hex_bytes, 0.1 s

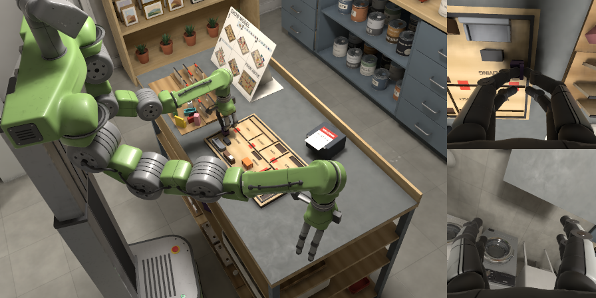R 163 1055 639, 0 100 0, 61 0 79, 126, tips 18 -74 147, 18 74 147, -18 74 147, -18 -74 147. L -109 1292 1350, 0 100 0, -52 0 85, 2, tips 18 9 147, 18 -9 147, -18 -15 147, -18 15 147. Base. Camera 1353, -7 73 68, 100 10 0

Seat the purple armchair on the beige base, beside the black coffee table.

8008008008008008000008008008008008008008008008008008008007FF7FC815800800800FFF800800800800800800800800800800800800800800800
